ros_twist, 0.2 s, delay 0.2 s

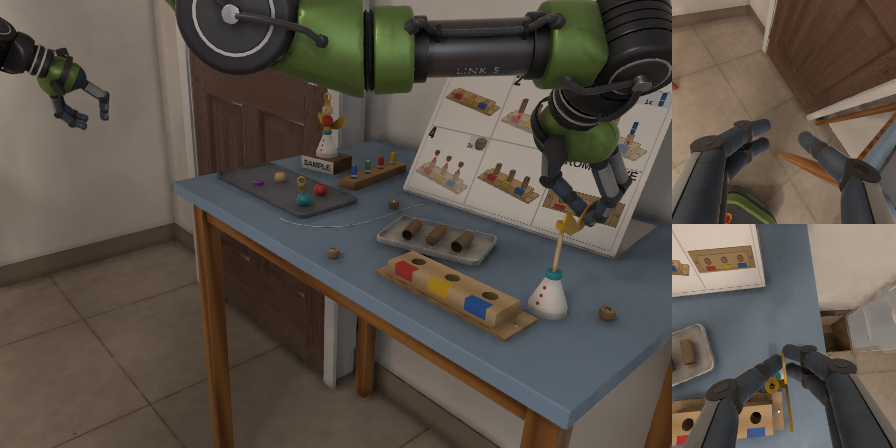R 476 -717 942, 44 -22 -87, -32 -94 8, 0, tips 0 -9 145, 12 7 146, -12 7 146. L 542 283 910, 57 11 -81, 51 -82 25, 30, tips 0 24 146, 12 -23 146, -12 -23 147. Base. Camera -231 -778 1185, 79 46 -39, 51 -86 2

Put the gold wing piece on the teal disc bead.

right_twist: {linear: {x: -0.001, y: 0.000, z: -0.107}, angular: {x: 0.00, y: 0.00, z: 0.00}}
right_gripper: {position: 0.000}
right_thumb: {thumb_x: 0.000, thumb_y: 0.000, thumb_z: 0.000}
right_index: {index_x: 0.000, index_y: 0.000, index_z: 0.000}
right_middle: {middle_x: 0.000, middle_y: 0.000, middle_z: 0.000}
left_twist: {linear: {x: 0.000, y: 0.000, z: 0.000}, angular: {x: 0.00, y: 0.00, z: 0.00}}
left_gripper: {position: 0.030}
left_thumb: {thumb_x: 0.000, thumb_y: 0.000, thumb_z: 0.000}
left_index: {index_x: 0.000, index_y: 0.000, index_z: 0.000}
left_middle: {middle_x: 0.000, middle_y: 0.000, middle_z: 0.000}
cmd_vel: {linear: {x: 0.000, y: 0.000}, angular: {z: 0.00}}
